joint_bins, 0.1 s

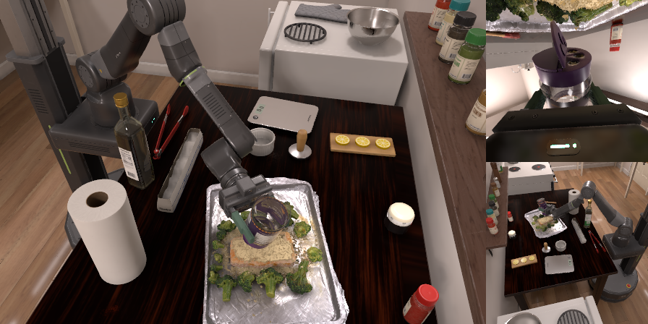R joints 28 57 71 35 -38 -27, 680 -477 151, 66 -75 -9, 75 66 0, 74. Torso joints 365. Base. Camera 734 -954 786, -16 71 -68, 98 22 0

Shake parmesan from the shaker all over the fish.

128 128 128 128 128 128 160 128 128 128 128
